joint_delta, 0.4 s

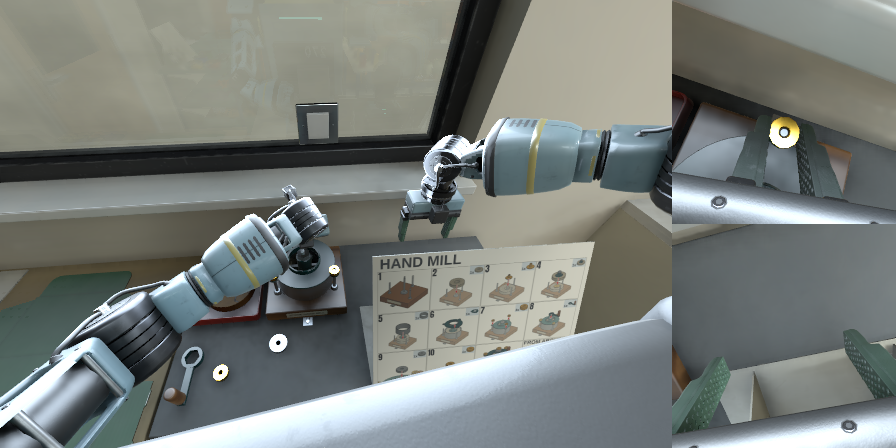R joints 110 48 -119 91 -84 70 -133, 490 -318 963, -1 -1 -100, -11 -99 1, 98. L joints 67 0 -69 69 19 -77 64, 594 -32 919, 60 1 -80, 1 -100 0, 23. Torso joints 508. Base. Head -12 45. Camera 105 -17 1436, 69 -15 -71, -21 -98 0

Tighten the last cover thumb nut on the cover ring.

L499514499515515520466491 B500500500 E500500
